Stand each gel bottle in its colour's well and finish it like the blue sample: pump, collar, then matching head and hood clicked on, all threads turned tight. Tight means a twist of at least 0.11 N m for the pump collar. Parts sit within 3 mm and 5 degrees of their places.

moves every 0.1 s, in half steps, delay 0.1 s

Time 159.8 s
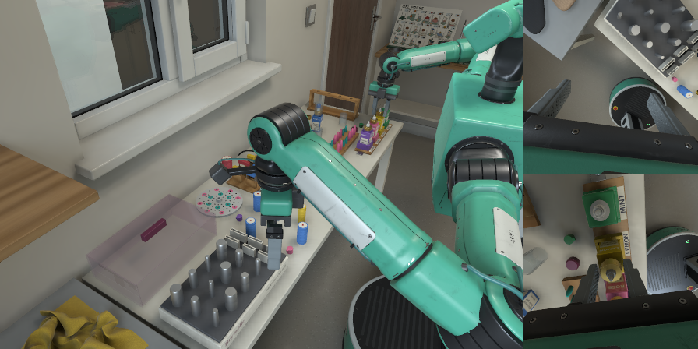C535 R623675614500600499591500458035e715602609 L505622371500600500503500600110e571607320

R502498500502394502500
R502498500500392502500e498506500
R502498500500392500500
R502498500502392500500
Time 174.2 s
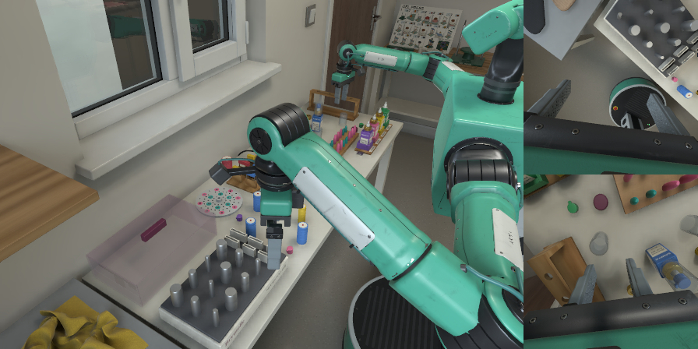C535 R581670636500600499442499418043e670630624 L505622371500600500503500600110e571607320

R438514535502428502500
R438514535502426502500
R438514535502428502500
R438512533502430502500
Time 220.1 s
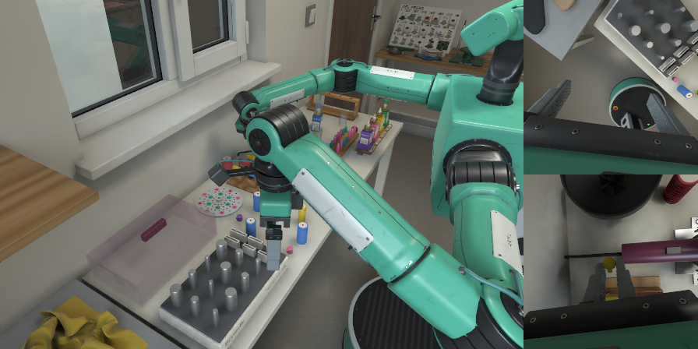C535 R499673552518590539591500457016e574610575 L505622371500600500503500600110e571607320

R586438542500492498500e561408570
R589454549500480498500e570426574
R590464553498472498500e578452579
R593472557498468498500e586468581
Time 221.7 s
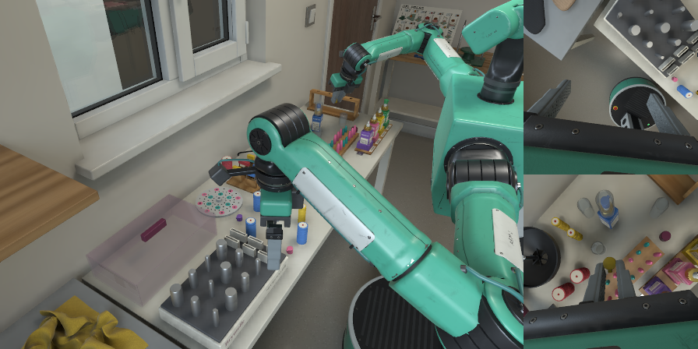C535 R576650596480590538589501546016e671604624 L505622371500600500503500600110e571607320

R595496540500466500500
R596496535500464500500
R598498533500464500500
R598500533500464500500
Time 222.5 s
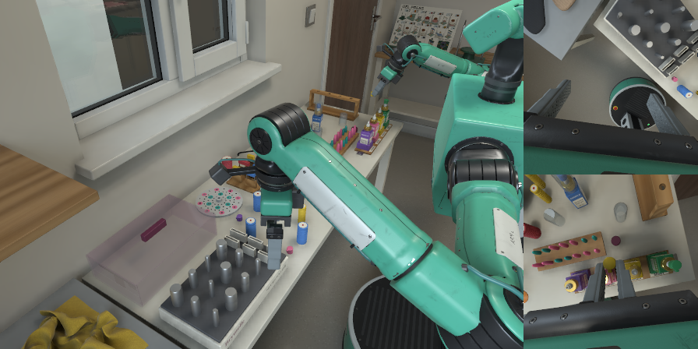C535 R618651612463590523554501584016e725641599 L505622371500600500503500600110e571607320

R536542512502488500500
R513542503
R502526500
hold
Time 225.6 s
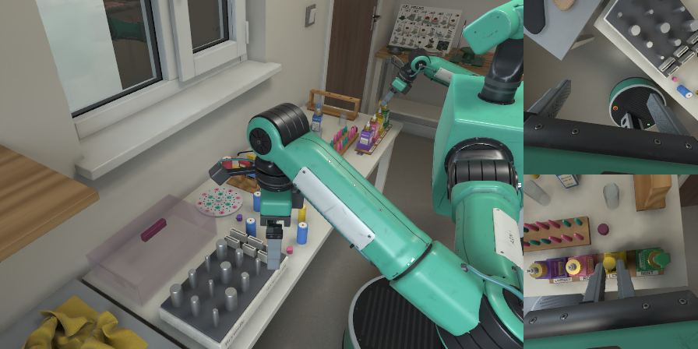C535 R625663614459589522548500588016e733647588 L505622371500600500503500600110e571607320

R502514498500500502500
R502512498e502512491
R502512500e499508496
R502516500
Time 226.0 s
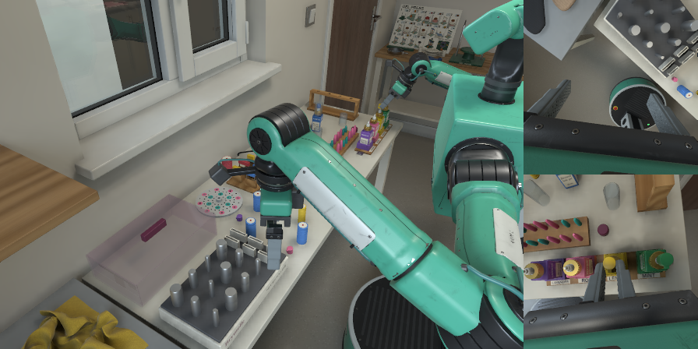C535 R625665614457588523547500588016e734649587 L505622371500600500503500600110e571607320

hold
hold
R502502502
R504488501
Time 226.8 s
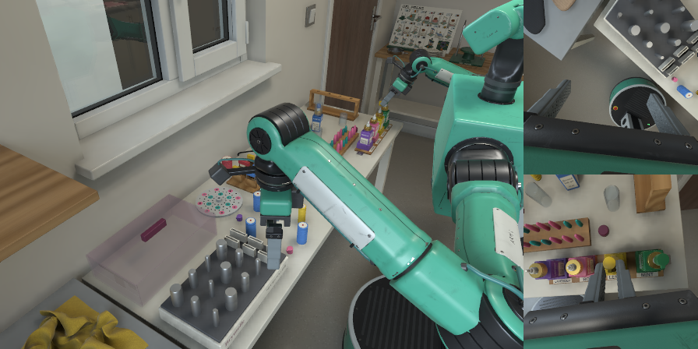C535 R625661614458588522547500588016e733648589 L505622371500600500503500600110e571607320

hold
hold
R502510500
R500518498500498500500
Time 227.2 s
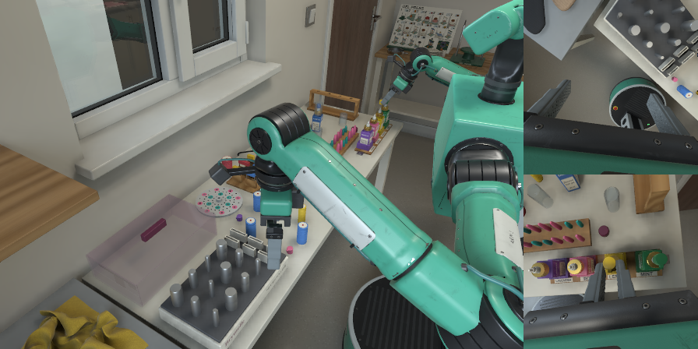C535 R625660614458588522547500588016e733648589 L505622371500600500503500600110e571607320

R500520498
R500516500
R502514500
R502512500
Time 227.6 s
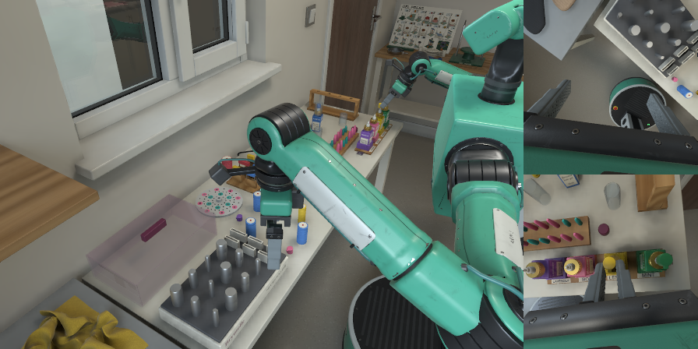C535 R624664614458588522546500589016e734648587 L505622371500600500503500600110e571607320

R502512500e501508496
R502516500
hold
hold
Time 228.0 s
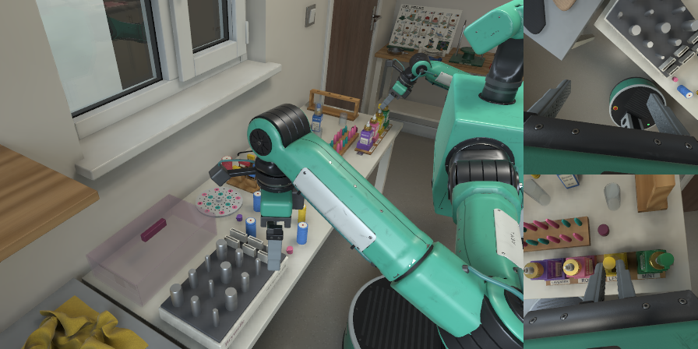C535 R625665614457587523547499588016e734649586 L505622371500600500503500600110e571607320

R502502502
R504488501
R504476501
R504472501e492500508
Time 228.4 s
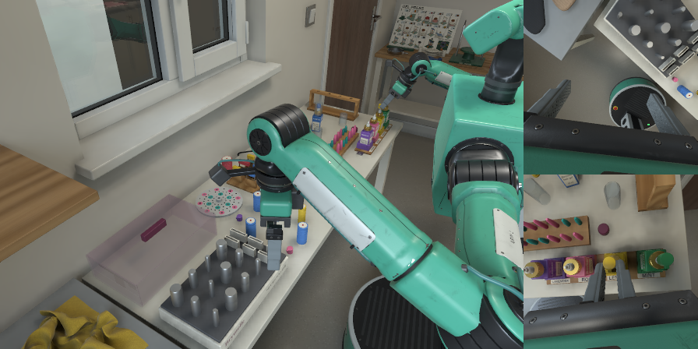C535 R625663614458588522546500589016e734647588 L505622371500600500503500600110e571607320

R504480499
hold
hold
hold
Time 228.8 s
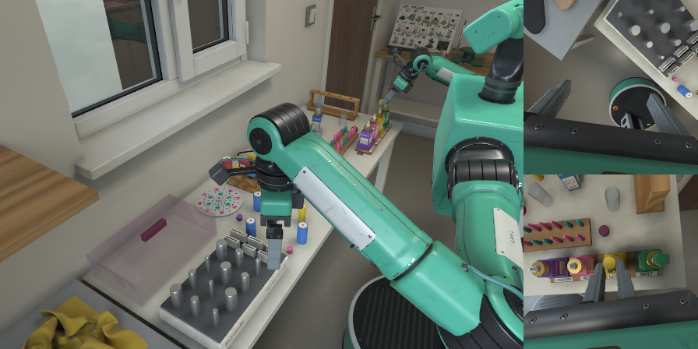C535 R625660614458588522546500589016e733648589 L505622371500600500503500600110e571607320

hold
R500510500501498504500
R498518498504498507500
R498518498504500507500
R500516498
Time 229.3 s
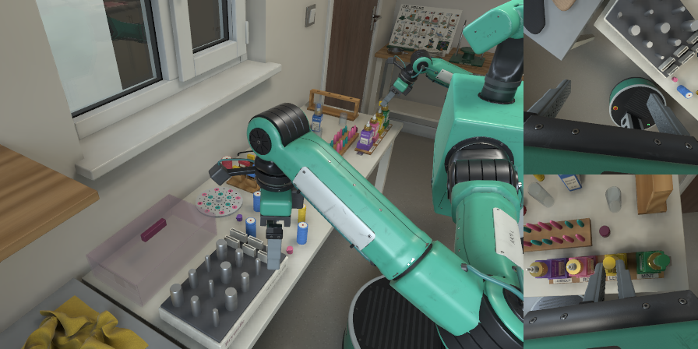C535 R625663614455586523546500589016e735649586 L505622371500600500503500600110e571607320

R500514500
R500512502
R502512500
R502516500e503510495
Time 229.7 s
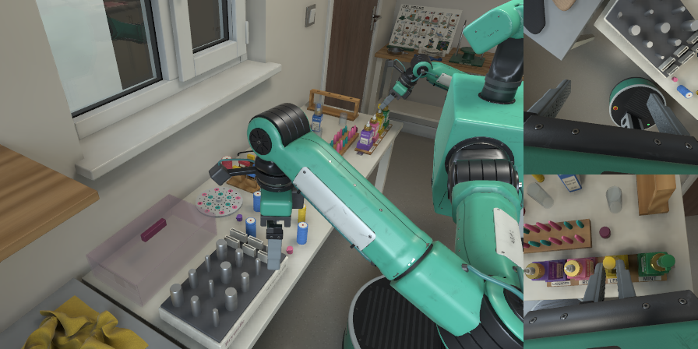C535 R624665614454586524546500589016e735650585 L505622371500600500503500600110e571607320

hold
R502516502
hold
hold
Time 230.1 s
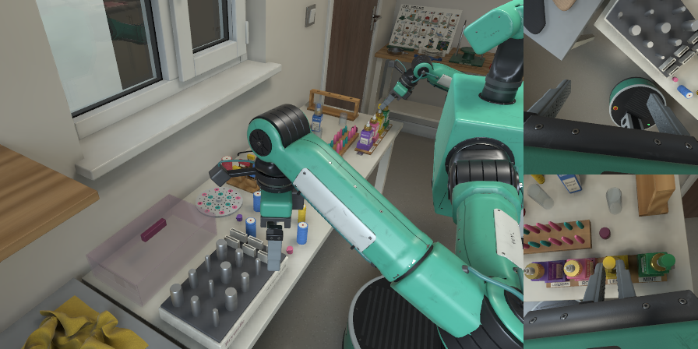C535 R624665614453585524546500589016e735651584 L505622370500600500503500600110e571607320

R504502501
R505488503
R505476503
R504472501
R504482499
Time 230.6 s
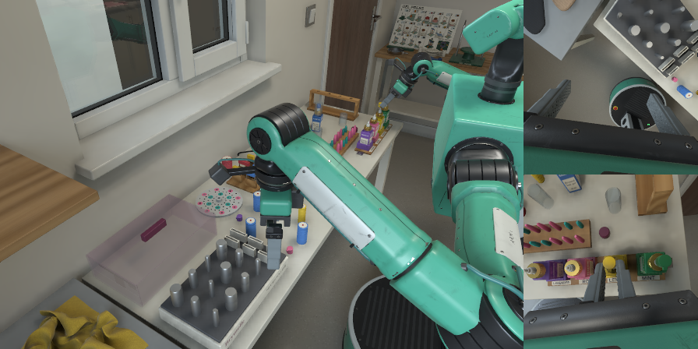C535 R625662614455586523546500589016e735649586 L505622371500600500503500600110e571607320

R502492500e497506503
hold
hold
R502508498
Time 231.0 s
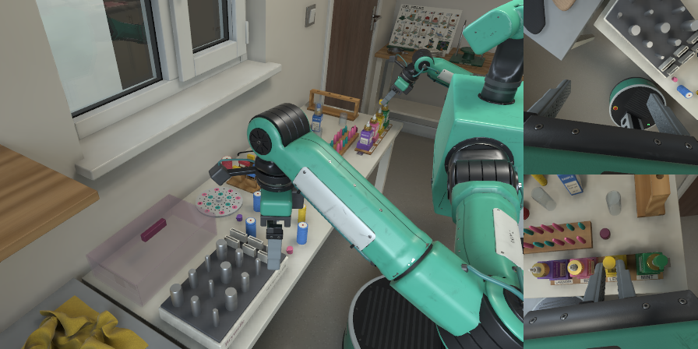C535 R625660614455586523546500589016e734650586 L505622371500600500503500600110e571607320

R499518496
R499520496
R500518498
R502514500
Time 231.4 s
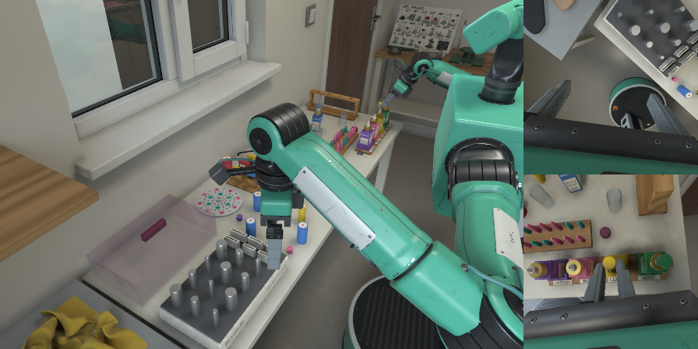C535 R624664614455586523546500589016e735650585 L505622371500600500503500600110e571607320

R502510500
R502512500
R502516502e500504498
Re500506498
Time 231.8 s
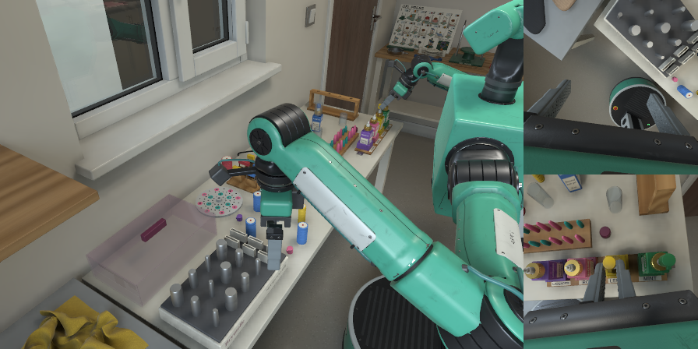C535 R624665614454585524546500589016e736650584 L505622371500600500503500600110e571607320

hold
hold
hold
R504502501
R505488503
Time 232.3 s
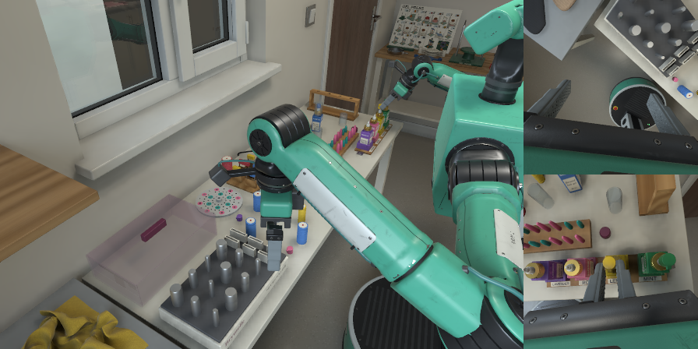C535 R625665614453585524546500589016e736651584 L505622370500600500503500600110e571607320

R503476505
R504472501e492500510
R503482497
R502492498
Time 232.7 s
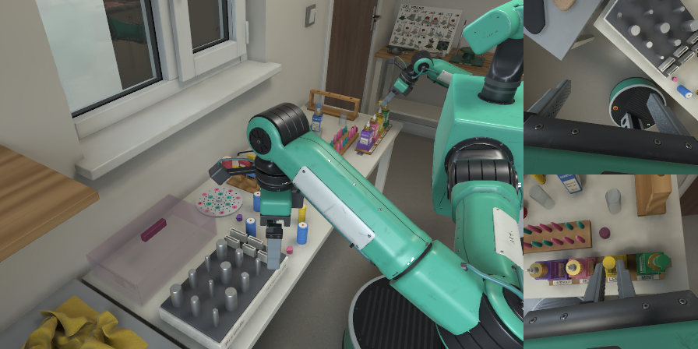C535 R625661614455586523546500589016e734650586 L505622371500600500503500600110e571607320

hold
hold
hold
hold
R502508502
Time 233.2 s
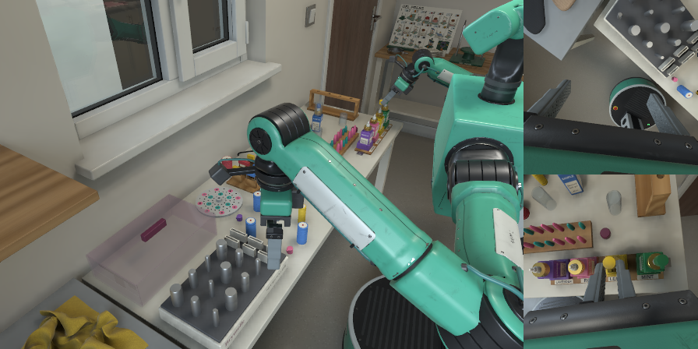C535 R625660614455586523546500589016e734650586 L505622371500600500503500600110e571607320

R502518502
R500520500
R500518500
R502514500
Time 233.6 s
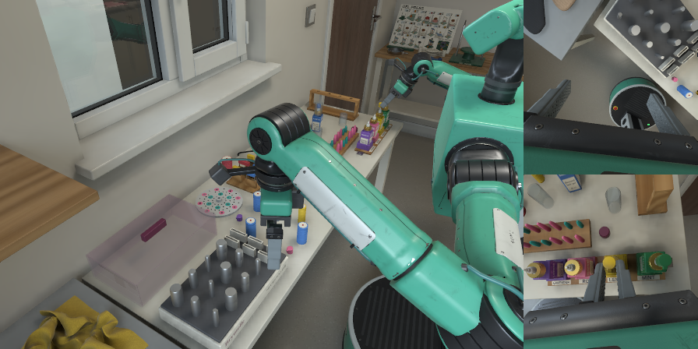C535 R625664614455586523546500589016e735650585 L505622371500600500503500600110e571607320

R502510500
R502512500
R502516500e499508496
hold
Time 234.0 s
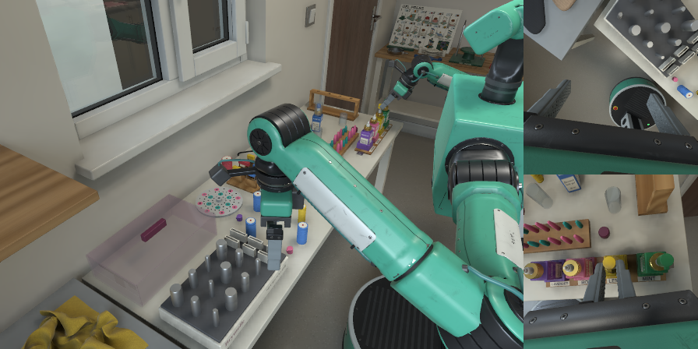C535 R625665614454585524546500589016e736651584 L505622371500600500503500600110e571607320

hold
hold
R502502502
R504488501
R505476503
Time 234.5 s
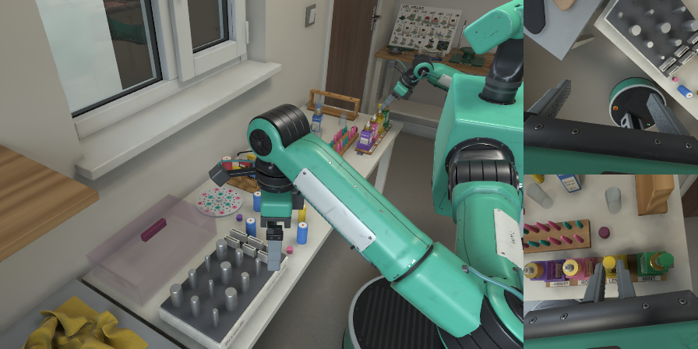C535 R625665614454586523546500589016e735650585 L505622371500600500503500600110e571607320

R504472501
R504480499
hold
hold
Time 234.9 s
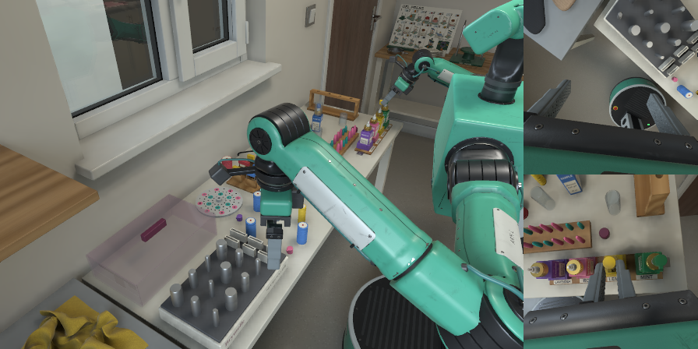C535 R625660614455586523546500589016e735649586 L505622371500600500503500600110e571607320

R500500500
R500502500e498506500
R502510498e499508496
R501516496e505506493
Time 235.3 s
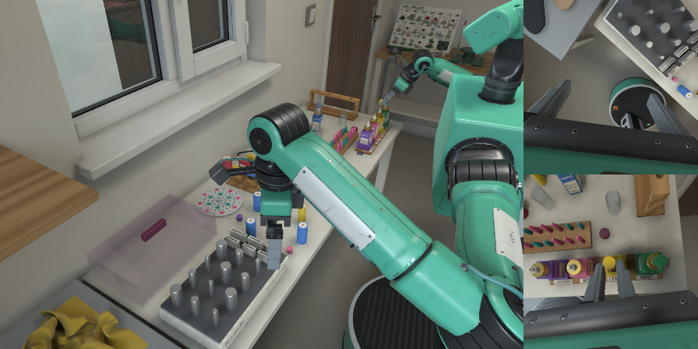C535 R625661614455586523546500589016e734650586 L505622371500600500503500600110e571607320

R499518496e505502495
R500518498e503502495
R502514500
R502510500
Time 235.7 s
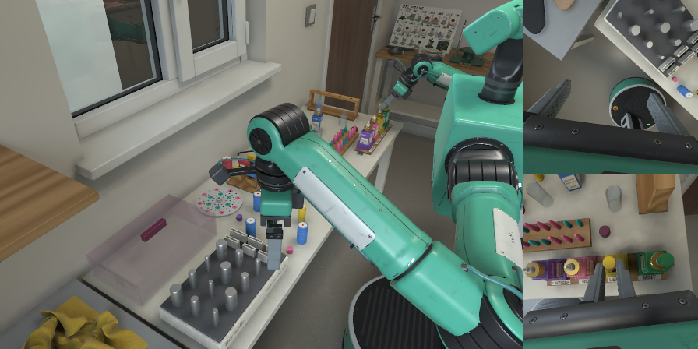C535 R625665614454586523546500589016e735650584 L505622371500600500503500600110e571607320

R502512500
R502516500
hold
hold
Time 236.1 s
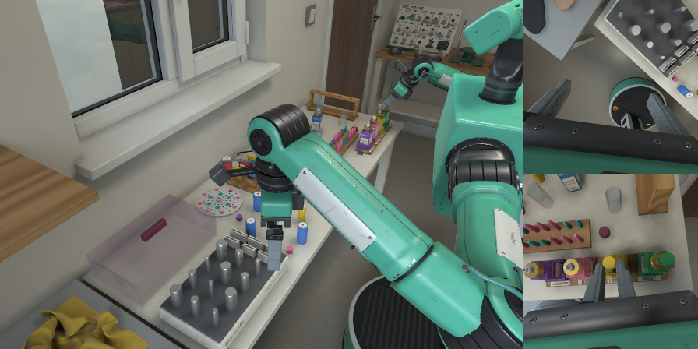C535 R625665614453585525546499589016e736651583 L505622370500600500503500600110e571607320

R504502501
R505488503
R505476503e491498512
R504472501
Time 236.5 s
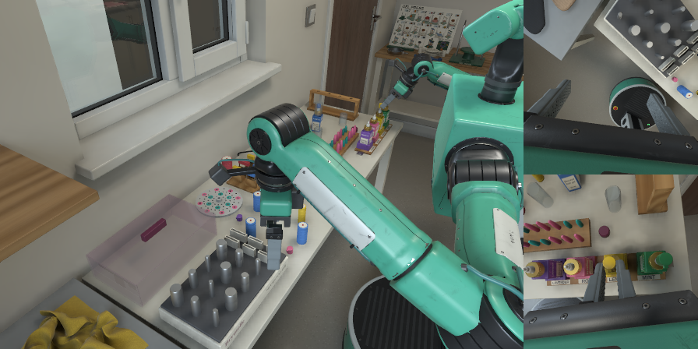C535 R625663614455586523546500589016e735650585 L505622371500600500503500600110e571607320

R504482499
hold
hold
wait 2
R498508500
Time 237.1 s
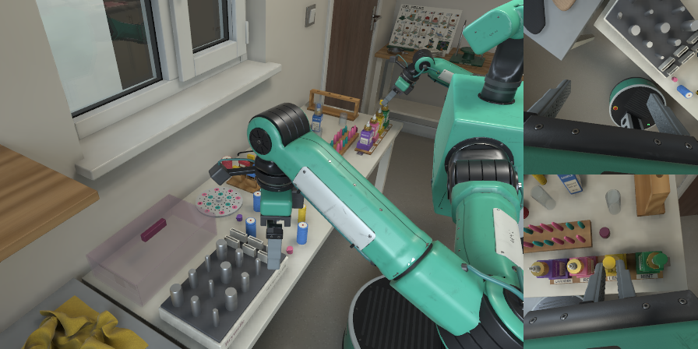C535 R625660614455586523546500589016e735650586 L505622371500600500503500600110e571607320

R494518501
R494520499
R498516498
R500512500
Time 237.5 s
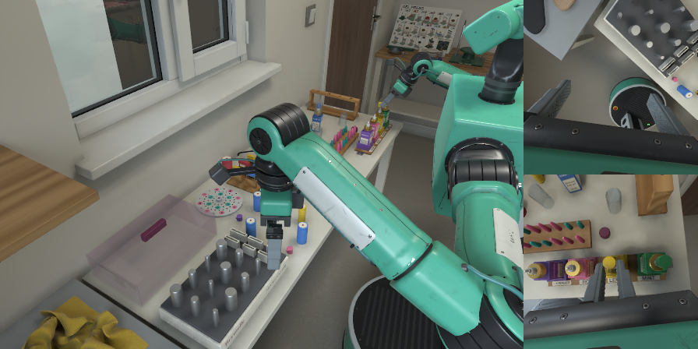C535 R624664614455586523546500589016e735649586 L505622371500600500503500600110e571607320

R502510500e501508496
R502512500
R502516500
hold
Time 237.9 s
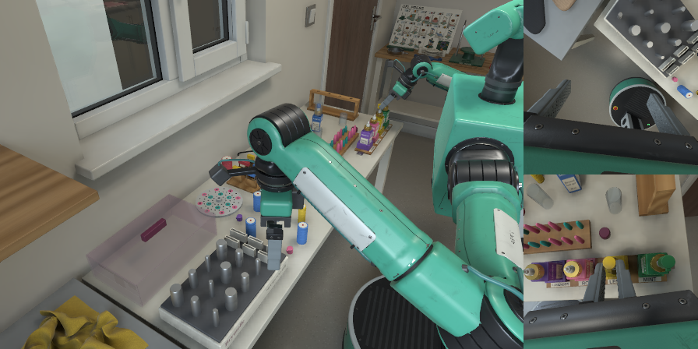C535 R624665614454585524546500589016e735650585 L505622371500600500503500600110e571607320

hold
R504502501
R505488503
R505476503
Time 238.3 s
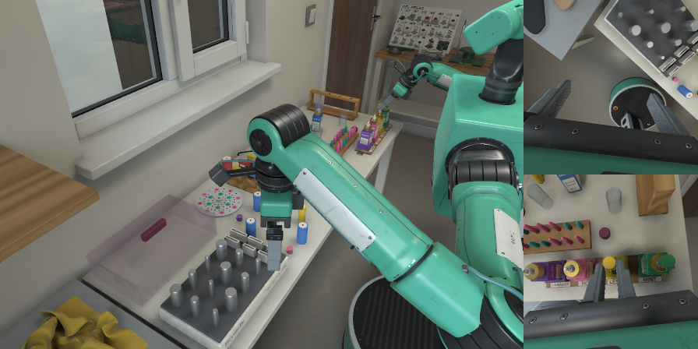C535 R624665614454586523546500589016e735649585 L505622371500600500503500600110e571607320

R504472499e492498510
R503482497e493504506
R502492500
hold
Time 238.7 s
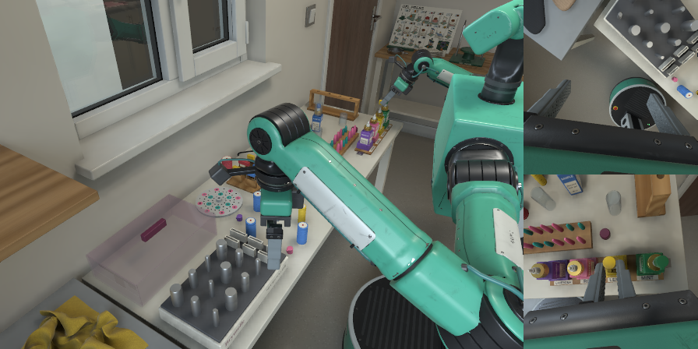C535 R625660614455586523546500589016e734649587 L505622371500600500503500600110e571607320

hold
R504508499503500505500
R504516499504500509500
R504518499504500507500
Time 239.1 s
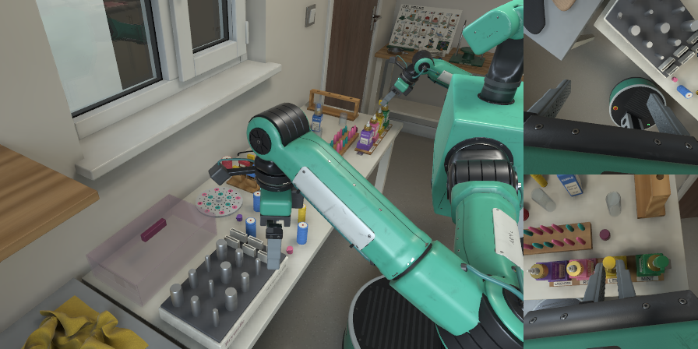C535 R625662614452584524546500589016e736651584 L505622371500600500503500600110e571607320

R502514502
R502508500
hold
R502500500
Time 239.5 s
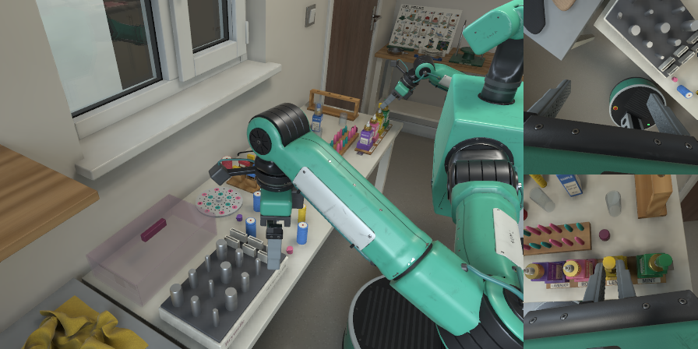C535 R625664614451583525546500589016e737652582 L505622371500600500503500600110e571607320

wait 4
R502500502
R502502502
R502504502
R502506500
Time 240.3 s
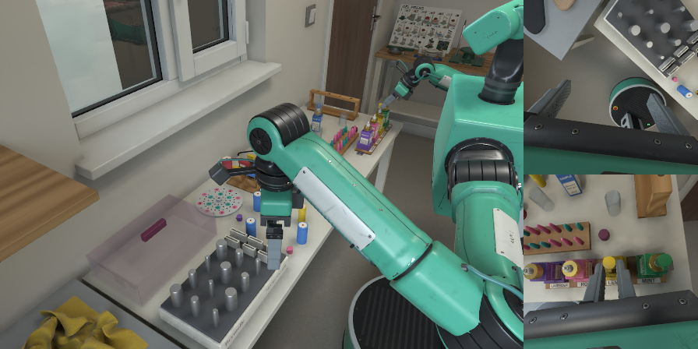C535 R625665615451583525546500589016e737652582 L505622371500600500503500600110e571607320

R502508500
R502510500
R502512500e497508497
hold
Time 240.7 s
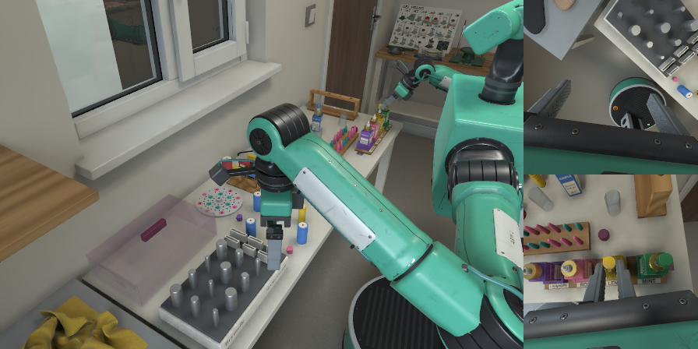C535 R625666615450583526546500589016e737653580 L505622371500600500503500600110e571607320

hold
hold
R500520502
R500530500
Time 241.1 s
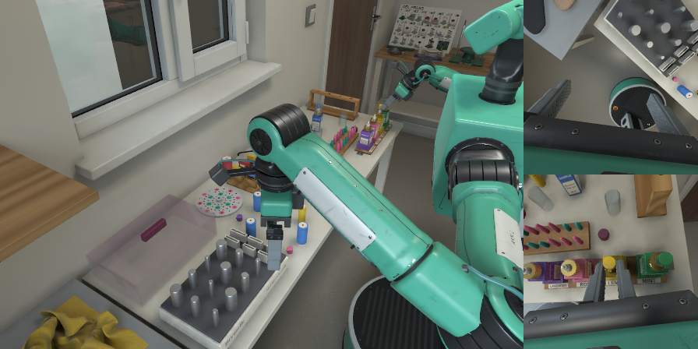C535 R625666615450583526546500589016e737653580 L505622371500600500503500600110e571607320

R500530500498500498500
hold
hold
R500514500
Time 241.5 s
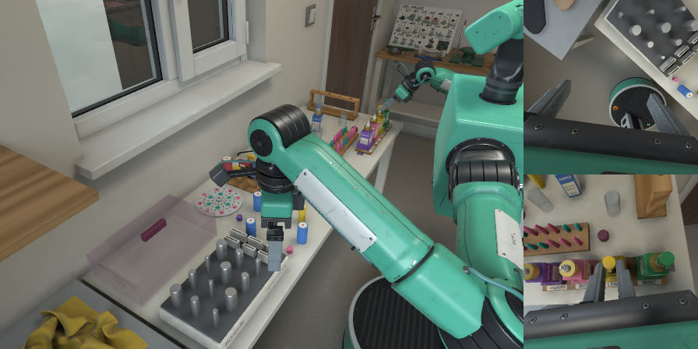C535 R625667615449581527546499589016e738654579 L505622370500600500503500600110e571607320

R502504500
R500496500e493496514
R500490500e492500510
R502490502
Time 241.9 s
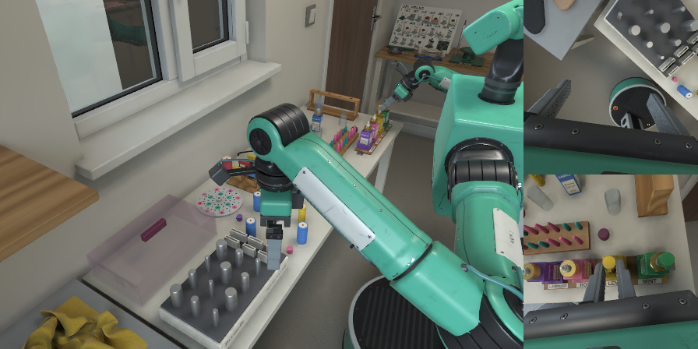C535 R625666615451583525546500589016e737653581 L505622371500600500503500600110e571607320

hold
hold
hold
R502504500
R502508498500500500514
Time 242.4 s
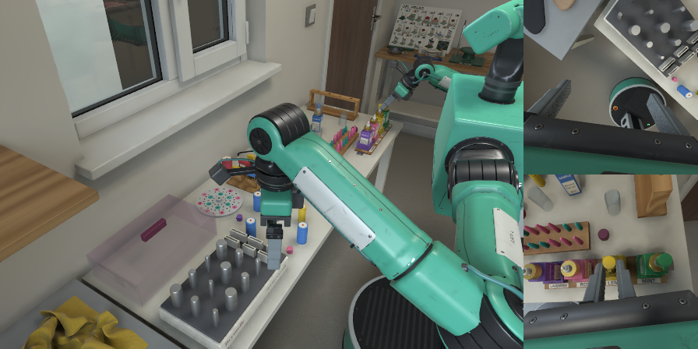C535 R625666615451583525546500589016e737653581 L505622371500600500503500600110e571607320

hold
R502502500
hold
hold
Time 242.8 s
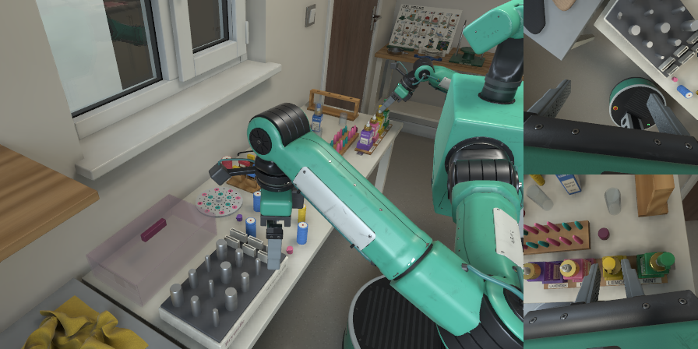C535 R625667615451583525546500589030e737653580 L505622371500600500503500600110e571607320

hold
R502476498
R494452493e484490528
R472446476499500496500e464474559
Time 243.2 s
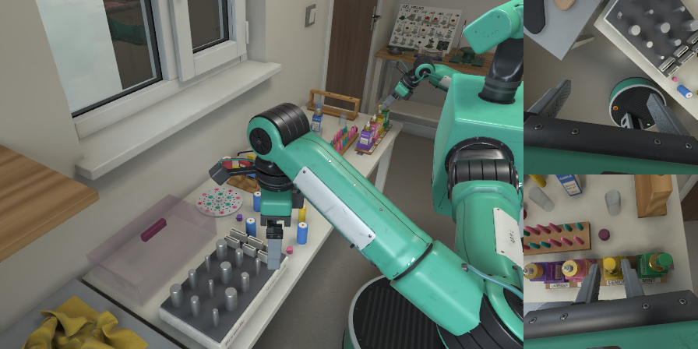C535 R624662614451583525546500589030e736652583 L505622371500600500503500600110e571607320

R449452458496500493521e444452585
R434464443495500489500e431432600
R428480437495500489500e418422599
R429494430495500489500e410420590
